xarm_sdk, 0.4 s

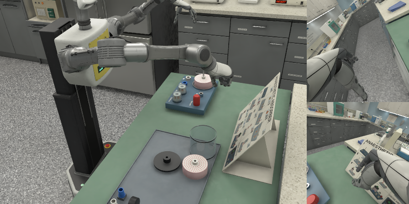R 762 -110 234, -9 29 -95, 96 29 0, 14, tips 15 29 134, 16 72 136, 7 46 80, -11 43 71. L 444 540 275, 0 -1 -100, -93 -36 1, 104, tips 9 10 133, 25 -112 135, 7 -113 135, -11 -113 131. Base. Camera 888 -1304 954, -29 77 -56, 95 31 -7
right.set_servo_cartesian([762.5, -110.4, 234.4, 180.0, -17.6, 106.9])
right.set_gripper_position(112)
right.move_thumb(15.1, 29.4, 134.3)
right.move_index(16.2, 72.1, 135.8)
right.move_middle(6.7, 46.4, 79.7)
right.move_ring(-10.6, 43.4, 71.1)
left.set_servo_cartesian([443.7, 539.6, 274.7, 179.6, -0.2, -68.9])
left.set_gripper_position(850)
left.move_thumb(8.8, 9.9, 133.1)
left.move_index(24.9, -112.5, 134.8)
left.move_middle(6.5, -112.6, 135.3)
left.move_ring(-11.4, -113.2, 131.3)
base.move(0.0, 0.0, 0.0)

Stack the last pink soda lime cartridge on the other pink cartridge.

right.set_servo_cartesian([768.7, -234.5, 234.6, 180.1, -17.3, 110.6])
right.set_gripper_position(111)
right.move_thumb(15.2, 29.4, 134.3)
right.move_index(15.6, 71.6, 135.7)
right.move_middle(6.6, 46.4, 79.6)
right.move_ring(-10.6, 43.6, 70.8)
left.set_servo_cartesian([443.5, 539.7, 274.5, 179.6, -0.2, -68.9])
